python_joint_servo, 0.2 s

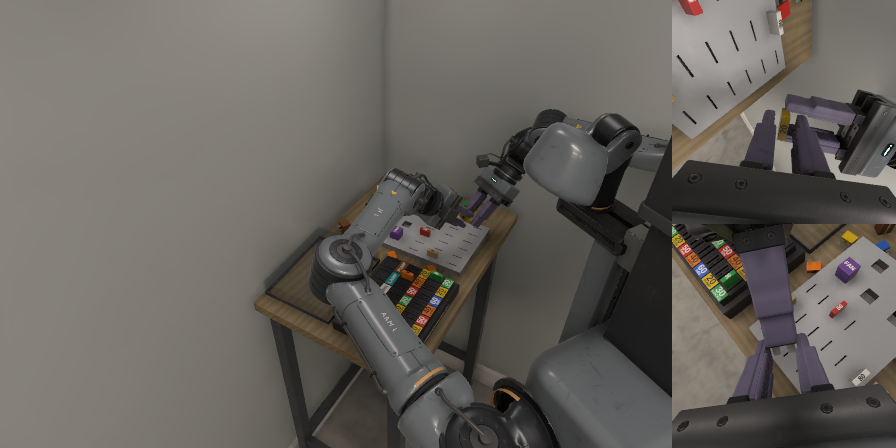R joints 106 44 -104 81 -57 40 -130, 589 -174 121, 2 64 -77, 100 -1 2, 28. L joints 101 11 -103 70 -33 32 -8, 590 -147 132, -1 -76 -65, 2 -65 76, 22. Torso joints 382. Base. Camera -190 503 948, 72 -28 -64, -42 -91 -7
right.servo_j([1.841, 0.771, -1.816, 1.420, -1.003, 0.704, -2.261])
right.gripper.move(0.028)
left.servo_j([1.760, 0.188, -1.800, 1.230, -0.568, 0.567, -0.144])
left.gripper.move(0.022)
torso.move(0.382)
base.move(0.000, 0.000, 0.000)

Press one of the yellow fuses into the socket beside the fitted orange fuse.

right.gripper.move(0.024)
left.gripper.move(0.000)
